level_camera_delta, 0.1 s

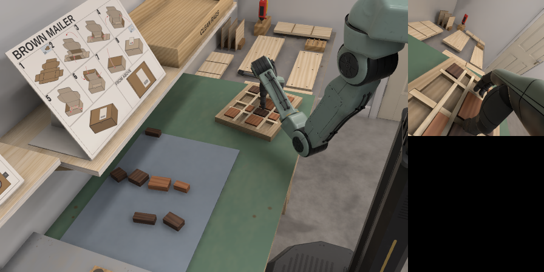R 252 998 1446, 1 100 0, 56 0 83, 75, tips 20 12 149, 31 105 150, 8 106 150, -14 50 76. Base. Camera 1050, -2 64 77, 100 3 0

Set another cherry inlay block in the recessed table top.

R496490495500498500485t500509500i500491500m500491500r500499505 B500500500
